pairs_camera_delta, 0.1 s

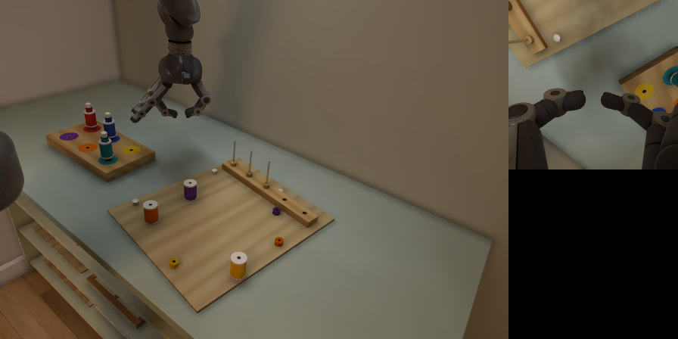R -204 -150 1019, -9 85 53, -96 7 -27, 19, tips 0 -22 158, 30 123 158, 0 20 160, -30 120 161. Base. Camera 606, 8 -84 -53

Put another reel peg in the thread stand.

position x=+50 y=+14 z=-11 rotation rx=+0.2 ry=-1.5 rz=-1.0 grip=+1 thumb thumb_x=+0 thumb_y=+0 thumb_z=+1 index index_x=+0 index_y=+2 index_z=-2 middle middle_x=+0 middle_y=+0 middle_z=+0 ring ring_x=+0 ring_y=+3 ring_z=-3 | base forward=+0 left=+0 turn_left=+0.0
